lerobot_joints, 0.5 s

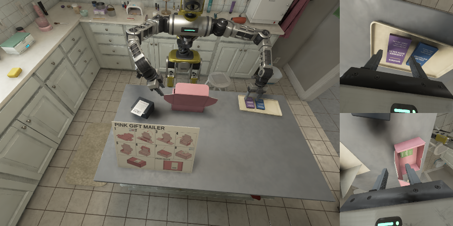R joints 99 28 -96 52 122 -89 -62, 569 -157 1092, -10 41 -91, -99 3 13, 48. L joints 71 80 -88 86 87 -61 3, 436 500 911, 21 -1 -98, 6 100 0, 72. Torso joints 469. Base. Camera 1146 -100 1715, -56 -1 -83, -5 100 3
{"right_j1.pos": 98.8, "right_j2.pos": 27.6, "right_j3.pos": -95.8, "right_j4.pos": 52.0, "right_j5.pos": 121.8, "right_j6.pos": -88.8, "right_j7.pos": -62.0, "right_grip.pos": 44, "left_j1.pos": 71.0, "left_j2.pos": 80.1, "left_j3.pos": -88.2, "left_j4.pos": 86.0, "left_j5.pos": 87.2, "left_j6.pos": -60.8, "left_j7.pos": 2.8, "left_grip.pos": 66, "t1.pos": 468.8, "forward.pos": 0.0, "left.pos": 0.0, "turn_left.pos": 0.0}

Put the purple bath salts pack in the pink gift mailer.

{"right_j1.pos": 98.7, "right_j2.pos": 27.6, "right_j3.pos": -95.9, "right_j4.pos": 52.1, "right_j5.pos": 121.8, "right_j6.pos": -88.7, "right_j7.pos": -62.0, "right_grip.pos": 44, "left_j1.pos": 71.2, "left_j2.pos": 78.1, "left_j3.pos": -93.8, "left_j4.pos": 83.3, "left_j5.pos": 88.2, "left_j6.pos": -55.6, "left_j7.pos": 2.2, "left_grip.pos": 54, "t1.pos": 469.2, "forward.pos": 0.0, "left.pos": 0.0, "turn_left.pos": 0.0}
